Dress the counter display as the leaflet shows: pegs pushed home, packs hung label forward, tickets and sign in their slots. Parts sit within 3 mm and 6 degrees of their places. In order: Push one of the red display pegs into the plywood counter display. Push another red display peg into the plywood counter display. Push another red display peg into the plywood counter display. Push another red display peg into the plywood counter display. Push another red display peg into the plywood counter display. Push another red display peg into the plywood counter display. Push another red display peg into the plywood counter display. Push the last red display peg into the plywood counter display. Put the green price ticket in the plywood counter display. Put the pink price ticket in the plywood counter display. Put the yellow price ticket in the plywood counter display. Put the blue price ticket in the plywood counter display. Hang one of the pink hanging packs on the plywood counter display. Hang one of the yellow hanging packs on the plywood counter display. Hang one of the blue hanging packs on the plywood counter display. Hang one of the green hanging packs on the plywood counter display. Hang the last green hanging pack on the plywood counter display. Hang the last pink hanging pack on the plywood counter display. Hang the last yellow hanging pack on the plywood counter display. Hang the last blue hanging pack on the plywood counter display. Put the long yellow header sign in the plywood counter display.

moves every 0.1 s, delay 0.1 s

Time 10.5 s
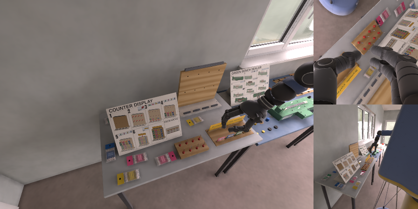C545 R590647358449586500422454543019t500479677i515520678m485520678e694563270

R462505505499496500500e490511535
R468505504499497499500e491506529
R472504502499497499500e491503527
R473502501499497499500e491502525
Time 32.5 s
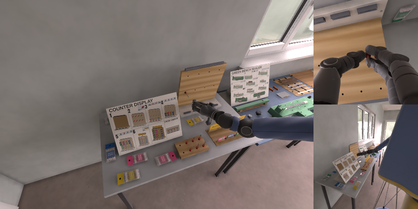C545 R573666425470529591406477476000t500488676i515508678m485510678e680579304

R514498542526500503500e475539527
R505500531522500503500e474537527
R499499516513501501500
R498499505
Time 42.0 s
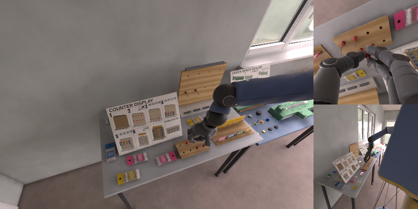C545 R560671361490595529401487509000t500487676i515509678m485512678e671552322

R523482543522496505500e545513431
R524487547522497505500e541519429
R525493547522497505500e533522433
R525496548522497505500e524517444
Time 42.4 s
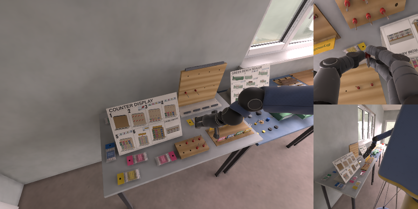C545 R569666380482582555402479499000t500487676i515509678m485512678e685560297

R523500547521497505500
R523499547521497504500
R524502548521498504500
R527503551522498504500
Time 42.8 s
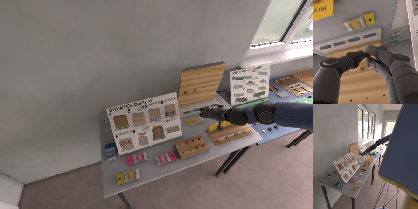C545 R579664402476562575404476488000t500487676i515509678m485512678e689565287

R529503554523498504500e495518509
R529502554524498504500e490520520
R525502554525499504500e484526531
R519502554527499504500e477535540
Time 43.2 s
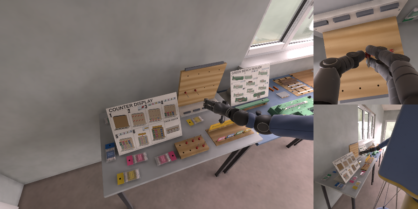C545 R592665426470534589405477477000t500487676i515509678m485512678e686572294

R511502546525499503500e473538542
R503502534520500502500
R498501520513501501500
R496500508507501501500
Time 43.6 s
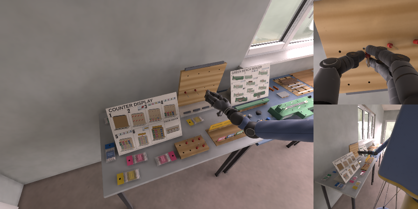C545 R596664444468504595407482469000t500487676i515509678m485512678e676584307

R497499502
R497499501
R498499501
hold
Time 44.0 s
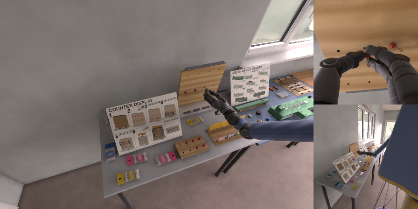C545 R596664445468500595407482469000t500487676i515509678m485512678e675586309

hold
hold
hold
R500499504
R501500508
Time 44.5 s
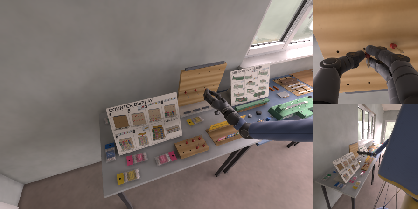C545 R596665446469500595407482469000t500487676i515509678m485512678e675587309

R501500509499499499500
R500500506
R499498504500500500500
R498498503
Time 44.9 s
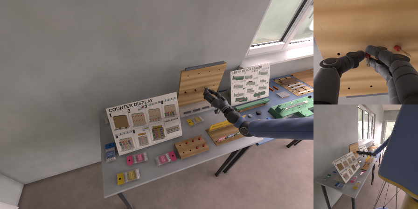C545 R596665449468501595407483468000t500487676i515509678m485512678e674587310

R498498503
R498498502
R498498501
hold
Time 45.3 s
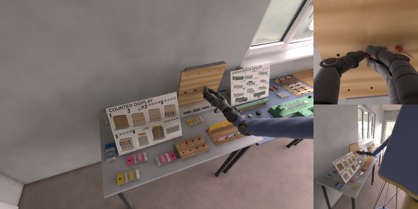C545 R596665451468500595407483469000t500487676i515509678m485512678e673587311

hold
hold
R498498502
R497498506
R496498508
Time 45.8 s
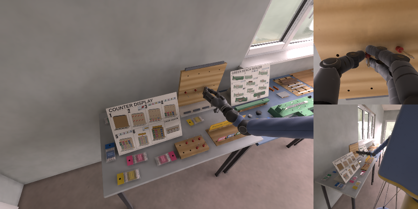C545 R595665452468500595407483469000t500487676i515509678m485512678e673587312

R496498507e494501508
hold
R498498501
hold
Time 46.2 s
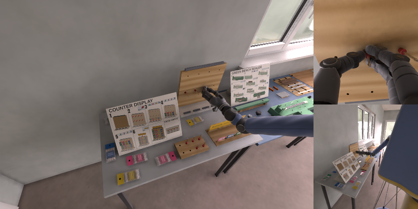C545 R595665454468500595407483469000t500488676i515509677m485511678e672588314

hold
Rt500501500i500501500m500499500
Rt500497500i500505500m500503500
Rt500492500i500510500m500507500
Rt500490501i500511501m500509501
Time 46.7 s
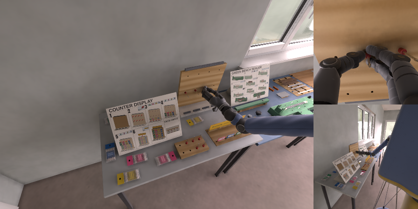C545 R595665455468500595407483469003t500487675i515512677m485512677e671588314

Rt500490502m500509501
Rt500491502i500506501m500508501
Rt500493502i500505501m500507501
Rt500493502m500506501
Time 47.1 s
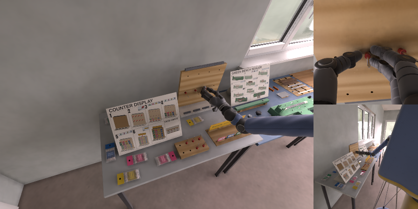C545 R595666455468500595407483469018t500480676i515520678m485520678e672588314

R499498500
R500498497
R503498489t500498501
R508498476t500505498i500496499m500496499
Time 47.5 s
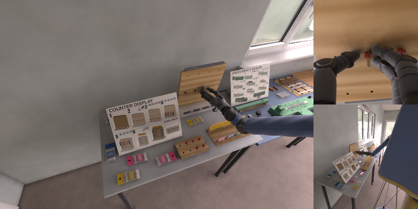C545 R595666453468501595407483469026t500475678i515522678m485524678e673588312

R510497465496500499500t500510497i500494498m500493498
R509496460490500499500t500502500i500498500m500496500e523477470
R502496460483500498500t500501500i500499500m500499500e525468466
R490498461478500497500t500497501i500502501m500501501e523466466
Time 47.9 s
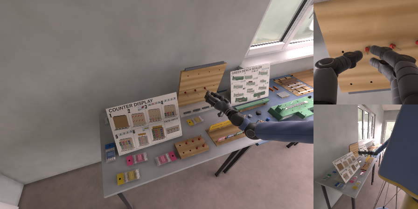C545 R599665437469514594406480472017t500480676i515519678m485520678e682578299

R482499460475500497500e519467469
R477500461474500496500
R474500463474501496500
R473501465475501496500
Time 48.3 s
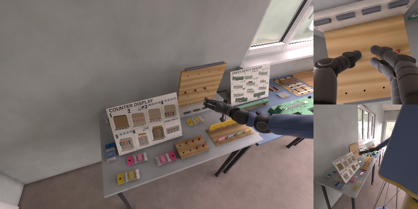C545 R590667421472548583405475482018t500479676i515520678m485520678e688567290

R475501469476502496500
R477501471476502495500
R477500473476502495500e485481534
R478501473475503494500e478478546
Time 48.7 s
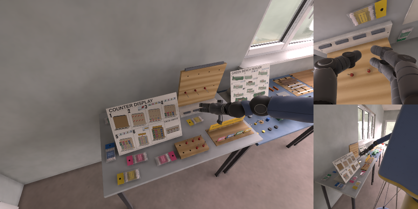C545 R580669407478574563403476494019t500479676i515520678m485520678e685561298

R478501473474504494500e472478553
R477502471473505493500e465479559
R473502466471506491500
R469502461471506491500e450487566
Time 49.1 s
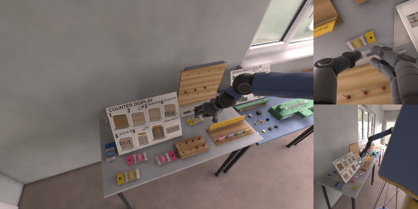C545 R570671393488594532401485508019t500479676i515520678m485520678e671552321

R465504455475506491500e452495557
R464505452480505493500e455496548
R465506453486503495500
R468507458491501497500
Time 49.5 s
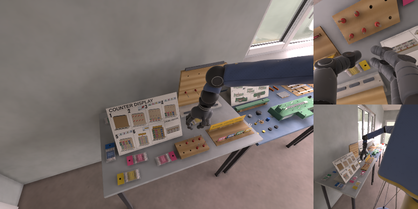C545 R556675373498600505401497517019t500479676i515520678m485520678e654551340

R477509469494501498500
R486508482
R493505492
hold
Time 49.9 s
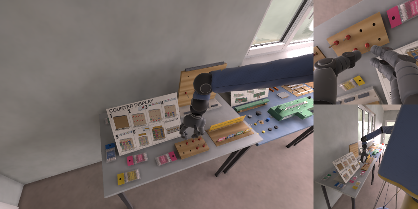C545 R550679364500600500402500518019t500479676i515520678m485520678e648554346

R499498499
hold
R499502499i500499500m500499500
R499514499t500503499i500497499m500497499
R499526499t500499500i500499500m500499500e499515502
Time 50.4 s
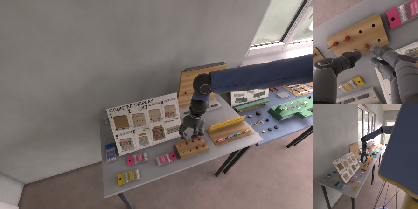C545 R550680364500600500402500518018t500479676i515520678m485520678e647555347

R499533499t500503499i500498499m500498499
R499531499t500505499i500496499m500496499
R499522499t500507498i500495498m500495498
R499513498t500506498i500495499m500495499
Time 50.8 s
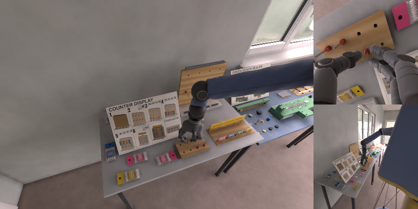C545 R550691364500600499402500518012t500483675i515517677m485517677e645561348

R499504498t500497501i500502501m500502501
Rt500495502
hold
hold
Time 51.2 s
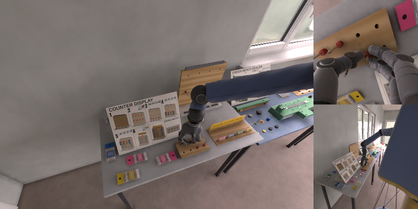C545 R550694364500600500402500518012t500482676i515517678m485517678e645562348

Rt500504500i500496500m500496500
Rt500504500
R499499499t500504500
Rt500504500i500496500m500496500
Rt500504500i500496500m500496500
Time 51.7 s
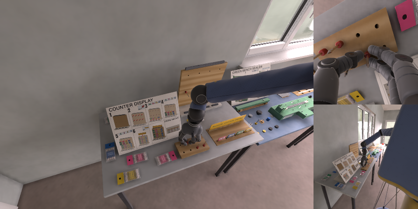C545 R550694364500600500402500518006t500485676i515513678m485514678e645562348

Rt500504500i500496500m500496500
Rt500499500i500496500m500501500
Rt500501499i500500499m500499499
R499496499t500503499i500499500m500497499
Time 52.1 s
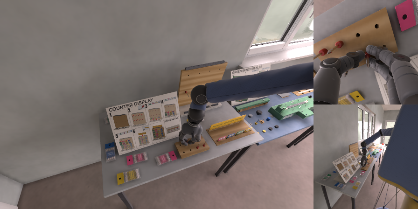C545 R550694364500600500402500518002t500486677i515509678m485512678e645562348

R500486499t500504499i500500499m500497499
R500474500501500500500
R501467501506499502500i500499499
R504466504512497503500i500499500m500497499
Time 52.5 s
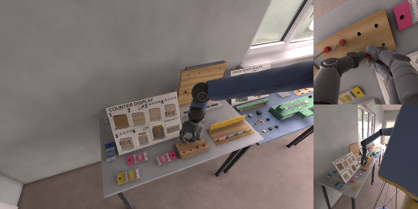C545 R550687364499600502402499518000t500488676i515510677m485512678e649558345

R512468511516496505500e537487467
R519472521519496506500
R526478530521496506500e550497447
R530484535522496506500e551504438
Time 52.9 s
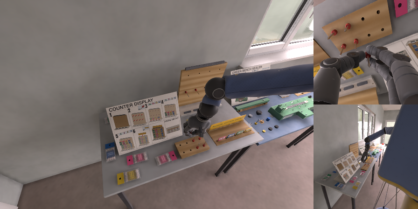C545 R556674372491596526401488510000t500488676i515510678m485512678e666554329

R533488540522496506500e551514430
R536491543522496505500e547520428
R538493545523497505500e540519430
R538495545523497505500e532518437
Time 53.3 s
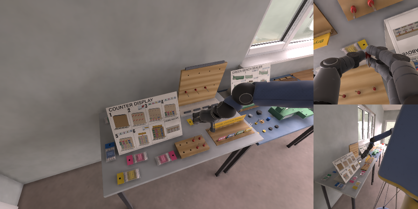C545 R571670391482583553402479499000t500488676i515510678m485512678e683559302

R540495545523497505500e522517447
R542496546524497505500e515515460
R543496547524497504500
R544496547523498504500
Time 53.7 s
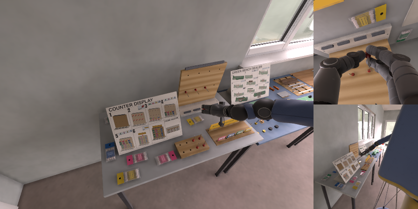C545 R588667412475561576404476488000t500488676i515510678m485512678e689565287

R543496547523498504500
R542495547523498503500
R538495547524499503500e488520525
R533496548525499503500
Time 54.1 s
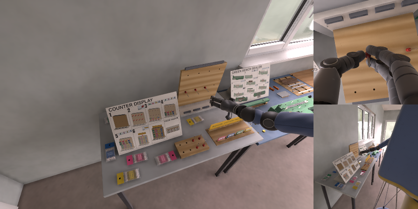C545 R606665433470533590405477477000t500488676i515510678m485512678e687571290

R522497544523500503500
R510499535520500503500
R501500521514501502500
R498500509507501501500
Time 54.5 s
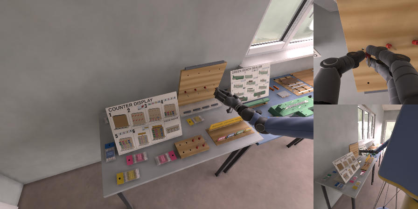C545 R615663450468504595407482469000t500488676i515510678m485512678e679582302

R497498503
R498498501
R498499501
hold
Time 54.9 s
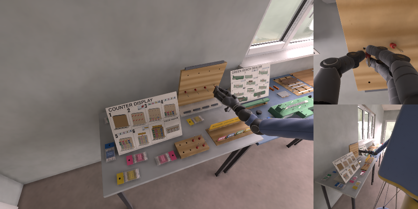C545 R615663452469500595407482469000t500488676i515510678m485512678e678584304

hold
hold
R499498499
R501498503500499499500
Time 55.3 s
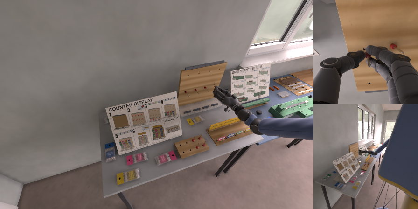C545 R614663452469500595407482469000t500488676i515510678m485512678e678584304

R502499508500498499500
R501499508499498500500
R500499507
R500498504e496500507
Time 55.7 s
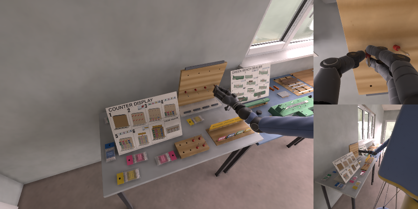C545 R615664456467501594407482467000t500488676i515510678m485512678e677584305

R498498503
R498497503
R498498502
R499498501
